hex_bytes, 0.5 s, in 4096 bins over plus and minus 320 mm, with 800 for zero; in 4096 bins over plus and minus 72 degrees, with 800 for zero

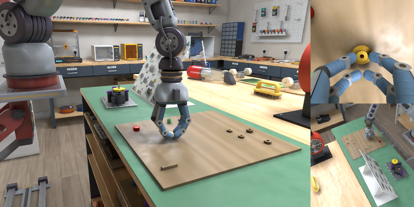R 47 258 608, 1 100 -5, 97 0 24, 20, tips 18 -17 147, 18 19 147, -18 9 144, -18 -9 144. Base. Camera 289, 0 27 96, 100 0 0

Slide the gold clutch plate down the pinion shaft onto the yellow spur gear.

7FD8007B9800800800F46800800800800800800800800800800800800800800800
